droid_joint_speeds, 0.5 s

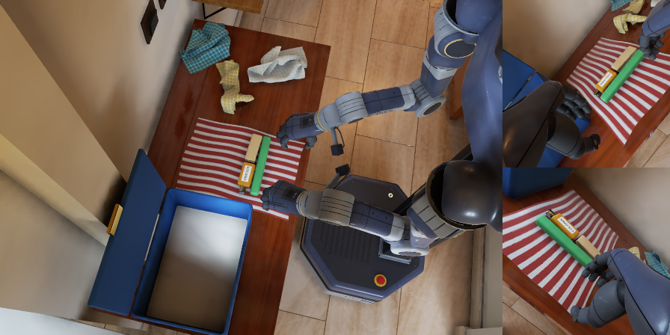R joints -5 -3 -33 114 -19 -79 27, 373 -26 61, -1 0 -100, 99 16 -1, 49, tips 15 15 125, 21 79 126, 4 80 126, -12 77 122, -28 79 109. L joints 50 -3 -43 131 14 -94 -23, 375 177 134, 1 0 -100, -94 34 -1, 36, tips 15 -22 124, 21 -72 126, 4 -72 125, -13 -73 122, -27 -75 109. Torso joints 618. Base. Camera 402 538 1233, 7 -37 -93, -97 -23 2

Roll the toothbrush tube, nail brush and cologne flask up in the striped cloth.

[0.01, -0.05, 0.02, -0.06, -0.02, 0.11, 0.00, 0.70, 0.001, 0.031, -0.004, 0.000, -0.021, -0.002, 0.000, -0.016, 0.000, 0.000, -0.005, 0.000, 0.000, -0.004, 0.000, 0.00, 0.00, 0.00, 0.00, 0.00, 0.00, 0.00, 0.63, 0.000, 0.000, 0.000, 0.000, 0.000, 0.000, 0.000, 0.000, 0.000, 0.000, 0.000, 0.000, 0.000, 0.000, 0.000, 0.000, 0.000, 0.000, 0.000]
